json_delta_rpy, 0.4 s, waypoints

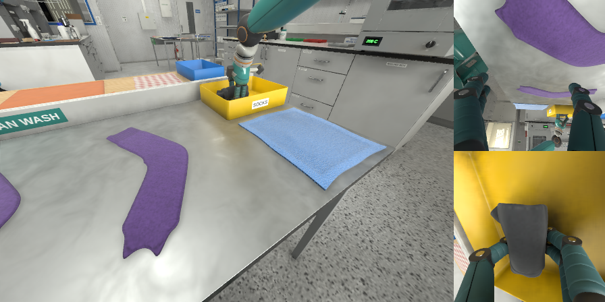R 697 -398 836, 45 -10 -89, -87 18 -46, 17, tips 0 -22 145, 12 13 146, -12 13 146. L 362 240 902, 0 -58 -81, 100 0 0, 126, tips 0 75 145, 12 -74 147, -12 -74 147. Base. Head -32 38. Camera 181 -46 1050, 67 -42 -62, -53 -85 0

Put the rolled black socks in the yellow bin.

{"right": {"position": {"x": 3.4, "y": -1.3, "z": 0.4}, "rotation": {"roll": 0.3, "pitch": 1.4, "yaw": 0.0}, "grip": 0.64, "thumb": {"thumb_x": 0.0, "thumb_y": -28.1, "thumb_z": 0.1}, "index": {"index_x": 0.0, "index_y": 36.1, "index_z": 0.0}, "middle": {"middle_x": 0.0, "middle_y": 35.9, "middle_z": 0.0}}, "left": {"position": {"x": 0.1, "y": 0.0, "z": -0.1}}}
